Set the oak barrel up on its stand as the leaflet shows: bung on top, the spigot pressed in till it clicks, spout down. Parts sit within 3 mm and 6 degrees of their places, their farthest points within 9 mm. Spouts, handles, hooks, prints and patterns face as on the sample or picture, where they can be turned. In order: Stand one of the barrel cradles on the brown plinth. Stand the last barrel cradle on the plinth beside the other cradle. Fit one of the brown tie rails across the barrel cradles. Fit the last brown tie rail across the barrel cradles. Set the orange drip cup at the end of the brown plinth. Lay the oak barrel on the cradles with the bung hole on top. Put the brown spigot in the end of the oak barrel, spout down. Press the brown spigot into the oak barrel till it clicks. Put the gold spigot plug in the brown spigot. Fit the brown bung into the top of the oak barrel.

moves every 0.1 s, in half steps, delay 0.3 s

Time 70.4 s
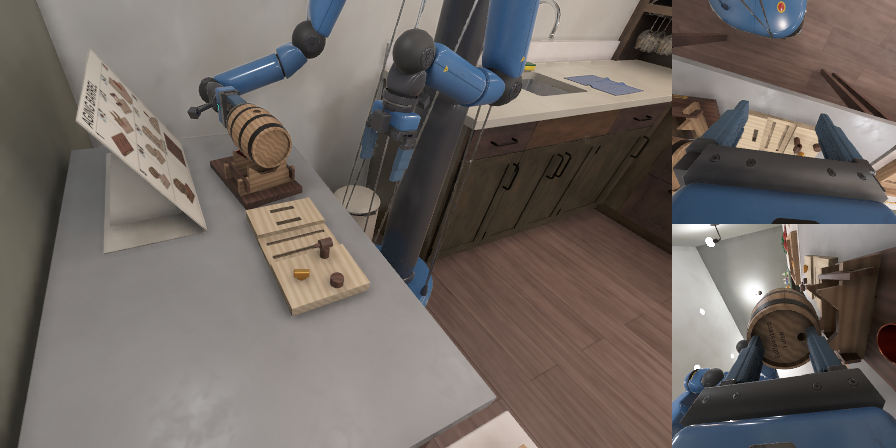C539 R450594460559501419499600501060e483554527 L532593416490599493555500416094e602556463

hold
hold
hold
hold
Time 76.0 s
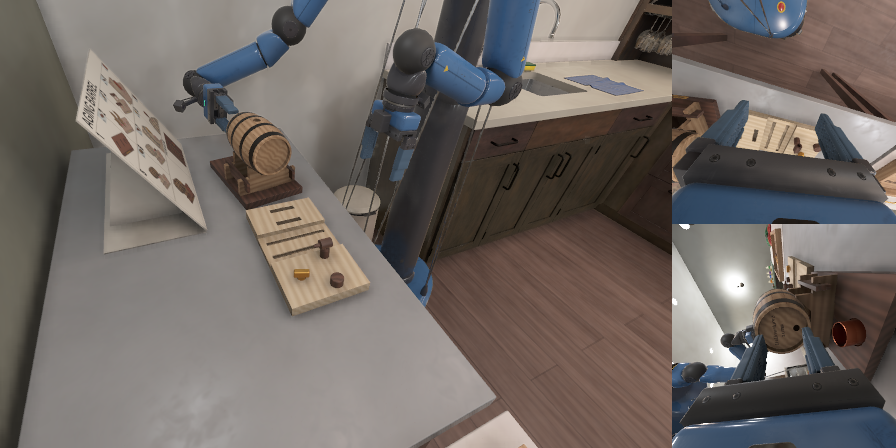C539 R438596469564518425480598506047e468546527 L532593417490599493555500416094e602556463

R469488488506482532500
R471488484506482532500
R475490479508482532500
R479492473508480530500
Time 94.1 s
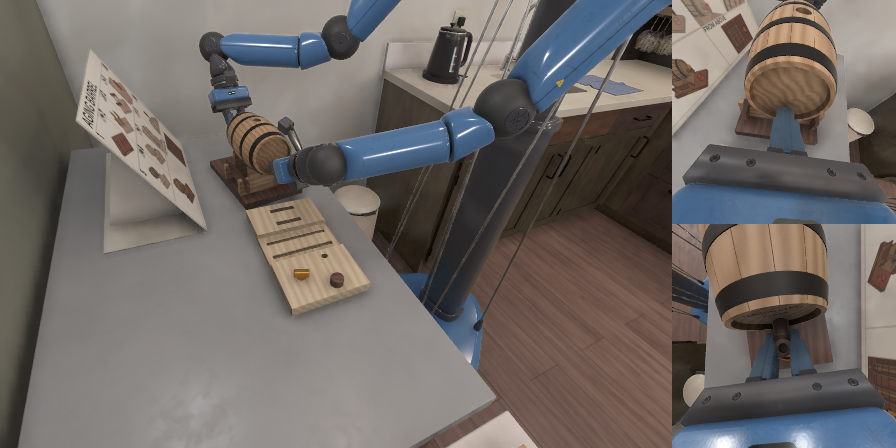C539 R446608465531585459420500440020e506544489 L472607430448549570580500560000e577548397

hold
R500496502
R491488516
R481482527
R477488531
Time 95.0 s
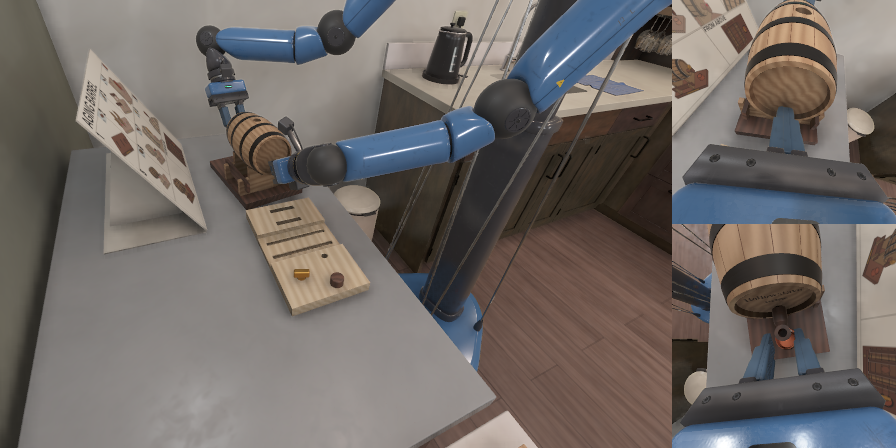C539 R442606471531585458420500440030e502541491 L472607430448549570580500560000e577548397

R500498498500500500479
hold
hold
hold
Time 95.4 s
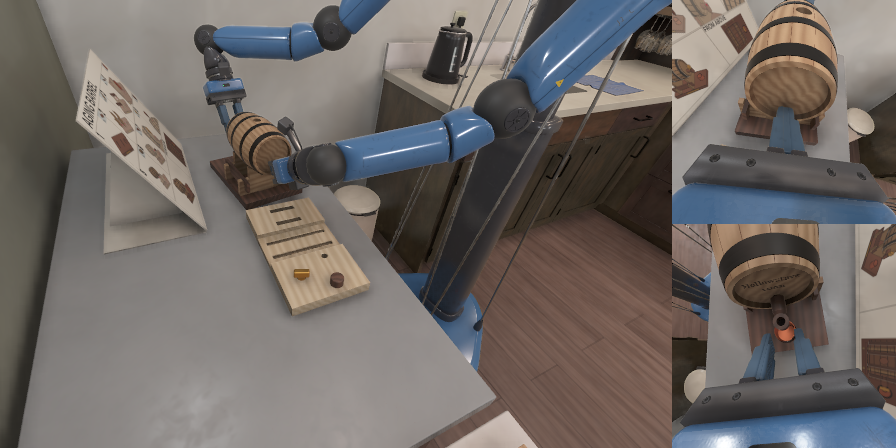C539 R441605472531585458420500440030e501540492 L472607430448549570580500560000e577548397

hold
hold
R502498500
R504498498 L500498502
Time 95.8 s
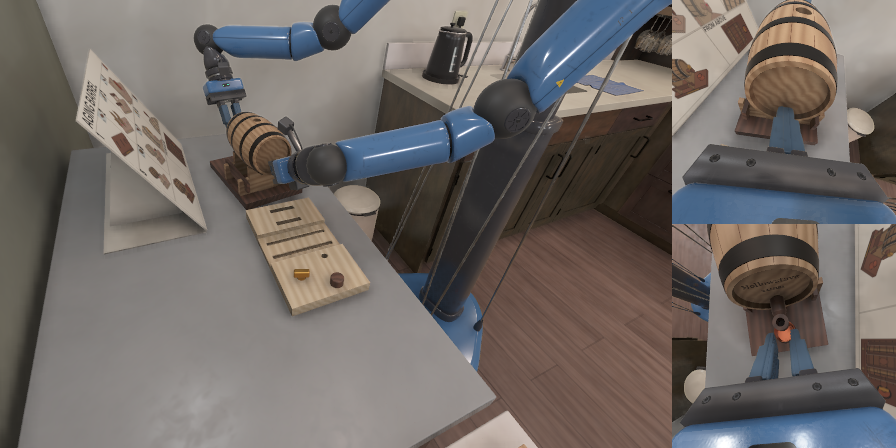C539 R441606472531585458420500440008e501540492 L472607430448549570580500560000e577548397

R506500494 L498498504
R508502492 L494498508
R508504490 L492498510
R512506486 L489494516
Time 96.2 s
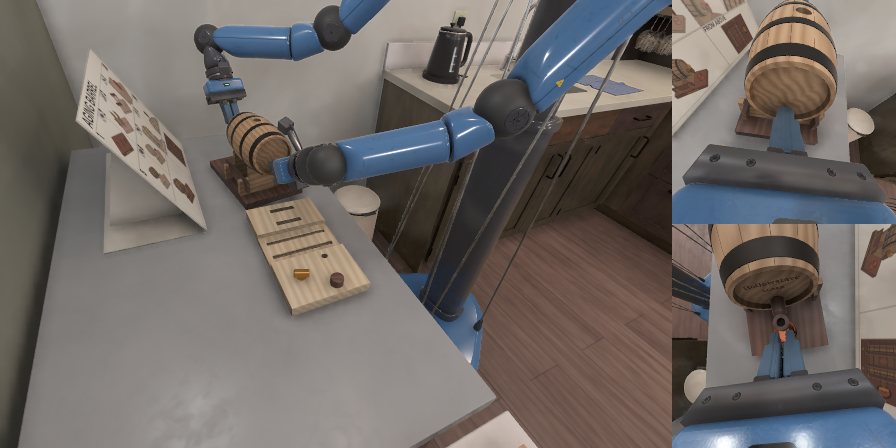C539 R441605471531585458420500440008e502541491 L472607431448549570580500560000e576548397

R517508481 L487492522
R521510479 L483492527
R525512475 L481492529
R525512473 L481490531
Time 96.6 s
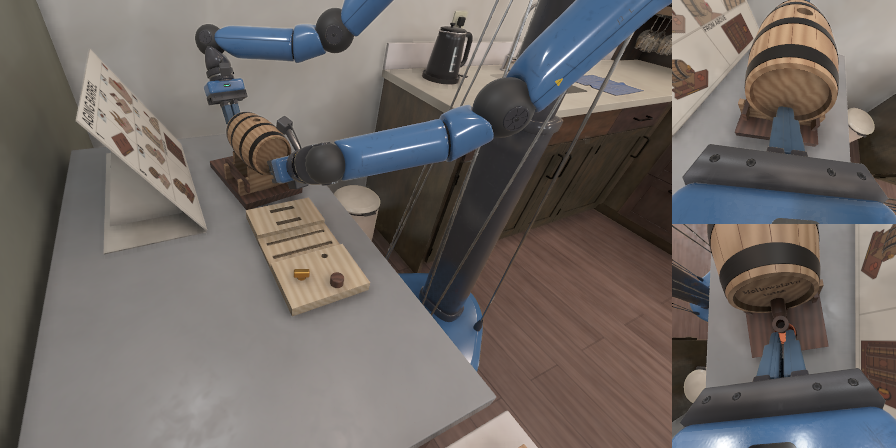C539 R442605471530586459420500441008e503542491 L472607431448550569580500560000e576548397

hold
R519510479 L487494524
R512506486 L493496516
R504502496 L498498506
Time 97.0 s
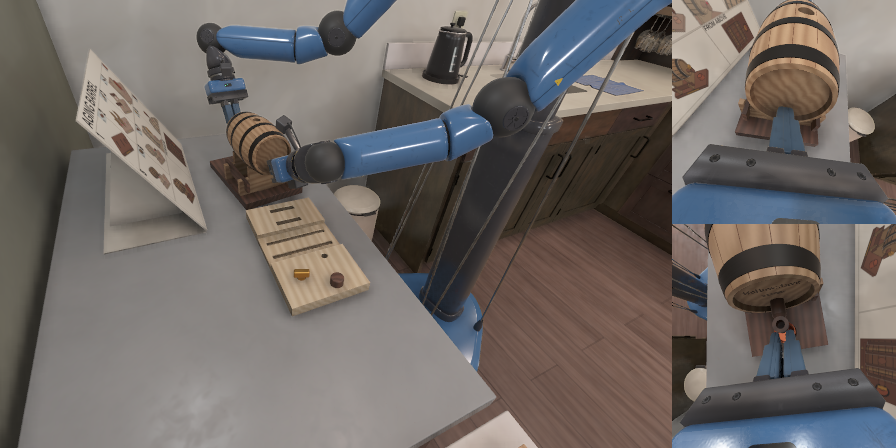C539 R442605471528587461419500441008e504543491 L471607431448550569580500560000e576548397

R498500506 L504500496
R492500514 L513502484
R487498516 L519502477
R494498510 L515500485
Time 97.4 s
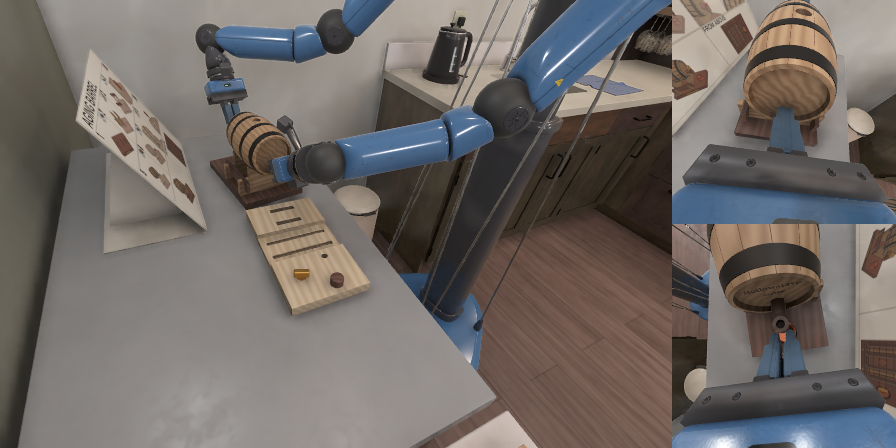C539 R442605471531586459420500440008e502541491 L472607431448549570580500560000e576548397

hold
hold
hold
hold
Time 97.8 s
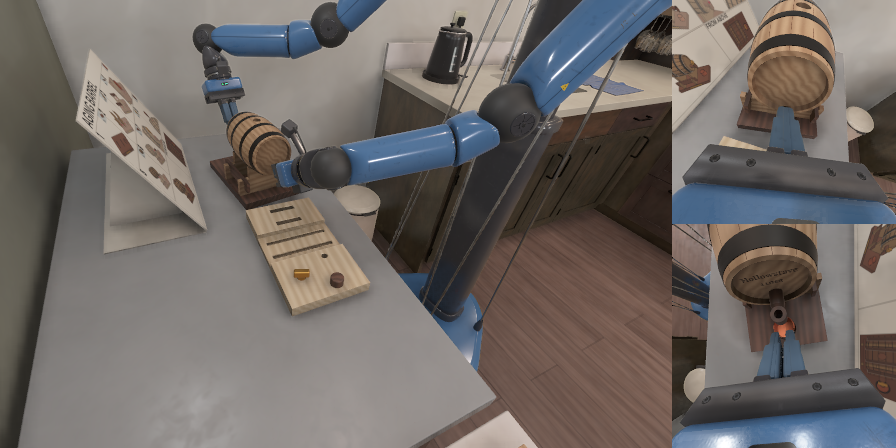C539 R440605474531585458420500440008e499539493 L474607427448549570580500560000e579550396

hold
hold
L500498500
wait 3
R498492502 L504500494
R494482504 L510500486
R484468499502496504500 L521500477498502500500
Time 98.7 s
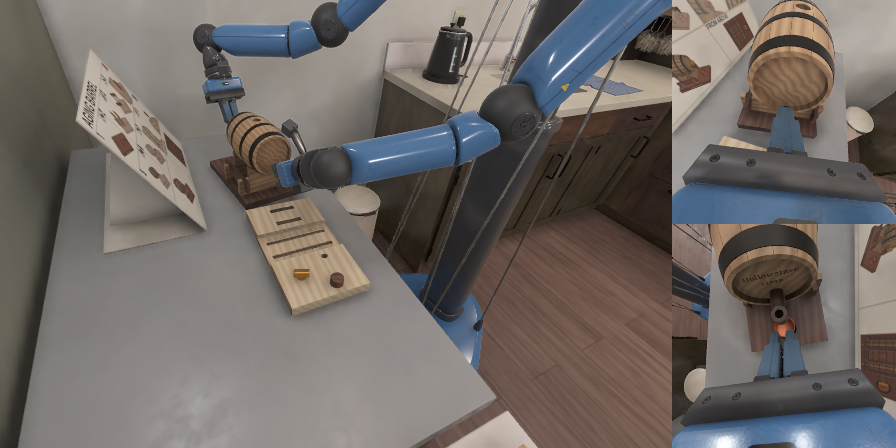C539 R440605474531585458420500440008e500539493 L474607427448549570580500560000e579550396

R474456491504494508524 L533500471494508502500
R463448475506488512500 L541500467488514504500
R456446456509484518500 L547500468482518503500
R456450434513480522500 L551500472478524503500
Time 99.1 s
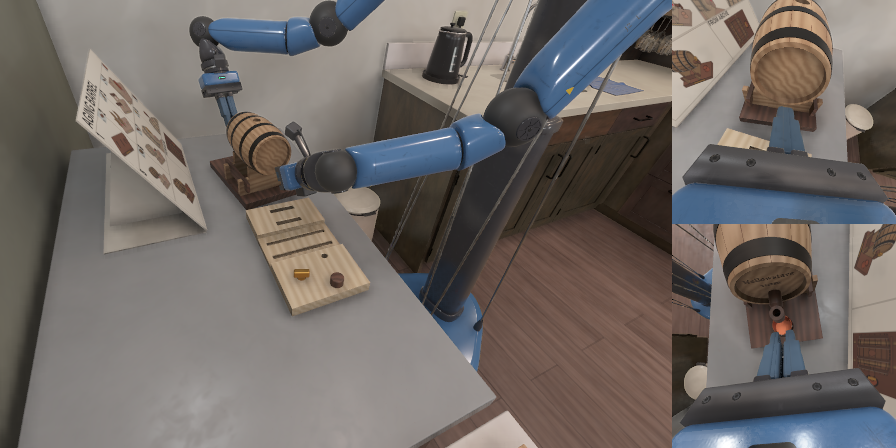C539 R436599473530587460421499438008e498538492 L479607423449550570582502558000e583552394

R465458419513476522500 L553504476476526505500
R479470409513476520500 L555504476474526505500
R495480406513476520500 L559504474474528505500
R511490404513478520500 L561502474474528505500
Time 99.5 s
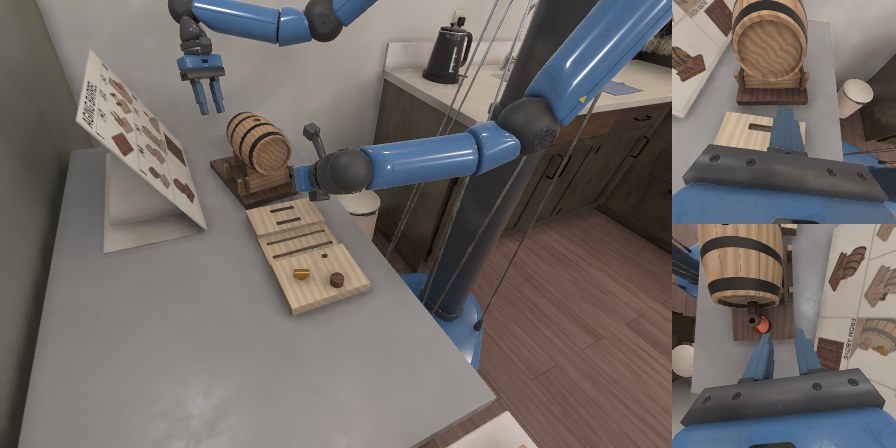C539 R427589460521594472432493427032e495534483 L489607417459560569590513542000e590555394

R526500403513478518500 L561500472474526503500
R537508405511480516500 L563500470474526503500
R545512410509480514500 L563502468474526503500
R551518414509480514500 L567500468474526503500
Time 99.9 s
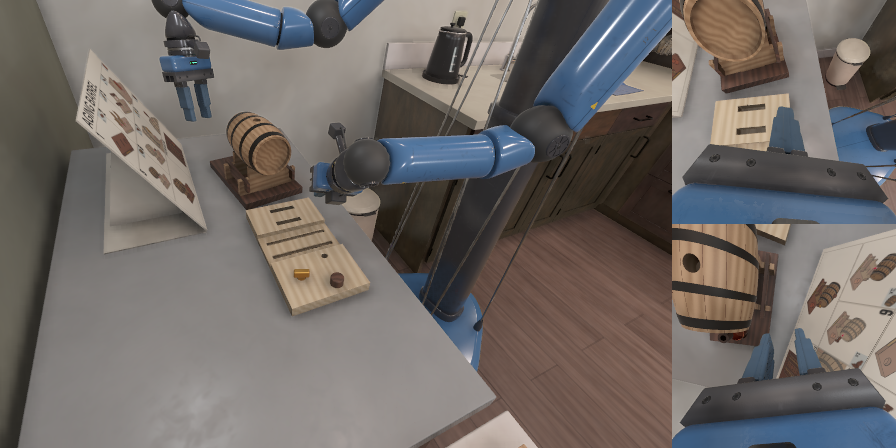C539 R429586439511598485447493415032e499536470 L503608410470572562595522520000e597558394

R555522416509482514500 L567498466474526503500
R561524420510482512500 L571496463474528503500
R565526424508482512500 L573494461474528503500
R567526424508482512500 L575492461474526503500
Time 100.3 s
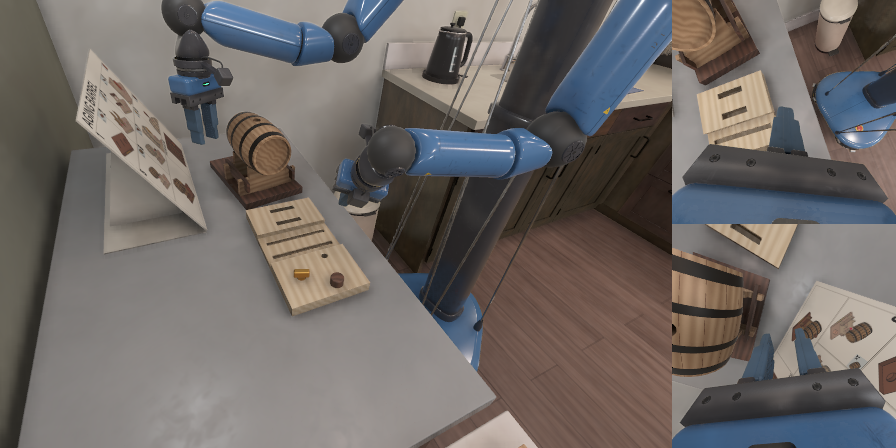C539 R438589422502600493459494409032e506540463 L515608404478582553596527499000e604559396

R569528426507482514500 L580490459474526503500
R569528428505482514500 L584488459474526501500
R571528429505482514500 L586486457474526501500
R571528429505480514500 L588482455474528503500
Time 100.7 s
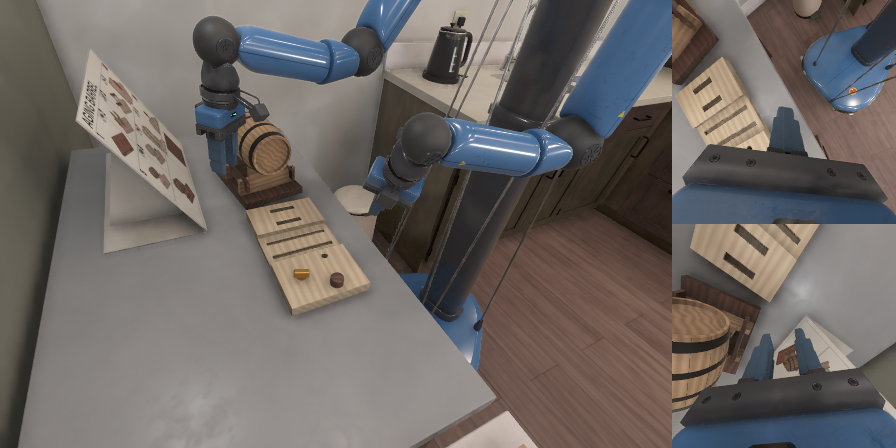C539 R454596403491600500475498403032e520545454 L534606394486591538592526471000e617562399

R571526427503480514500 L588480455474528503500
R571524427501480514500 L590478457474526501500
R571524427502478512500 L592476457474526501500
R571522427500478512500 L592476457474526501500
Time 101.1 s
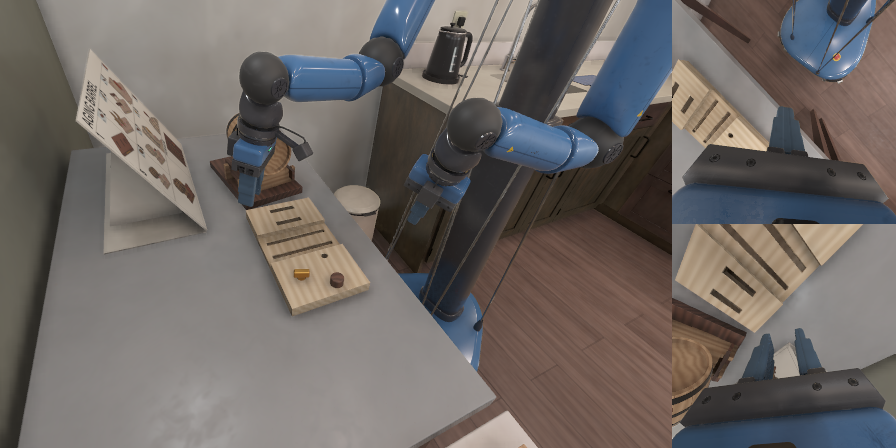C539 R470602387480598502489500401032e530547449 L553602384490597521583520449000e630562404

R569520426500478512500 L590474459474526501500
R562520436500480512500 L579476465474524501500
R550516446498484510500 L565480470478520499500
R533514465498490506500 L545486478484514499500
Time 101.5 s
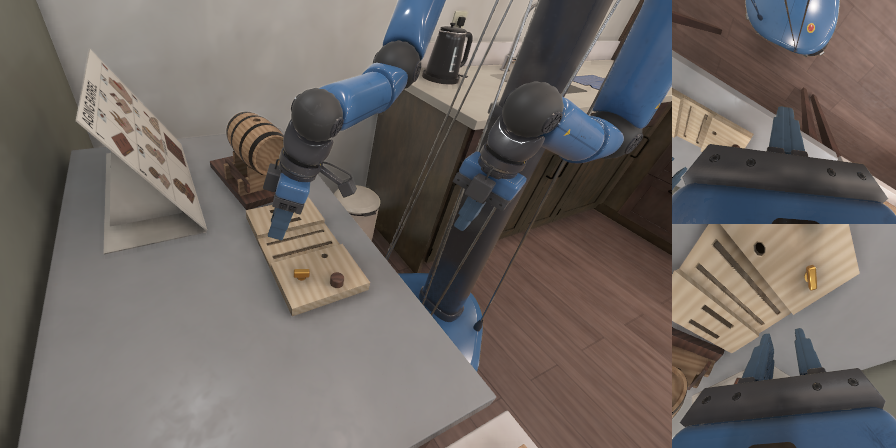C539 R485607370471596499506500400032e538547443 L573596375491599504571510430000e644559414

R519510481498494502500 L526490487490508500500
L510496494
R500500498
hold
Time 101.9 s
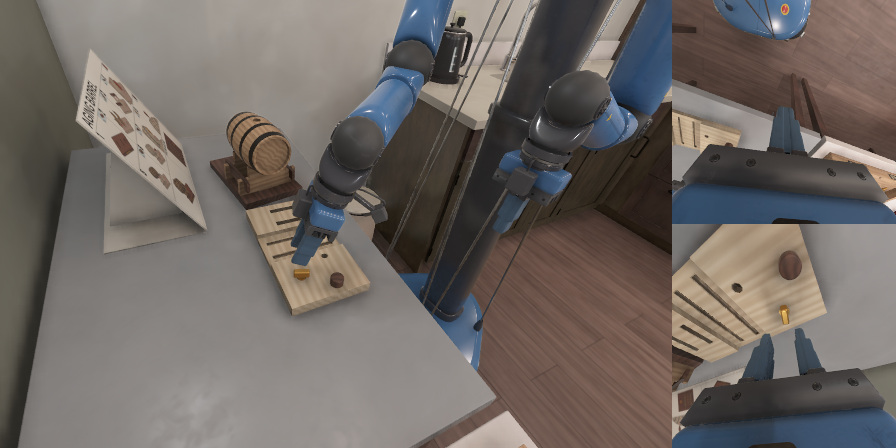C539 R493610362466594495514500401032e541545439 L584593370490599494563501423000e649556421

R500500500
hold
R500504500
R500512500500504500500
R500522500500506500500
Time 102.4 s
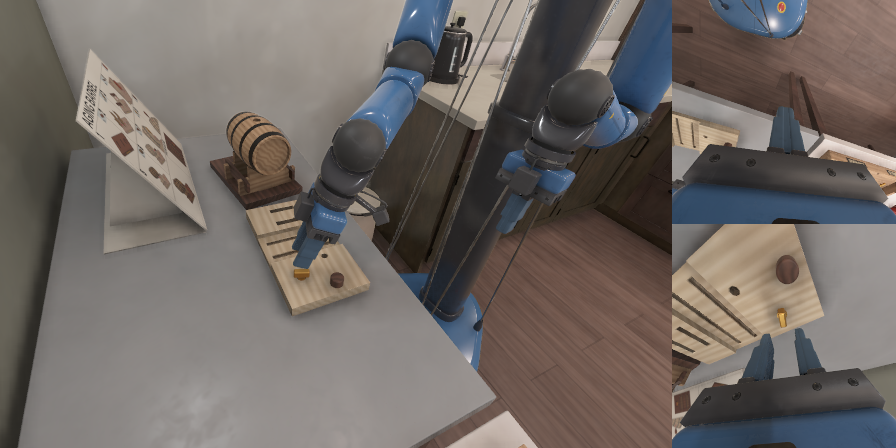C539 R494611362466594495515500401032e541545439 L584593370491599492563500422000e650556422

R500530500502508500500
R500534500
R502530500500504500500
R502520500
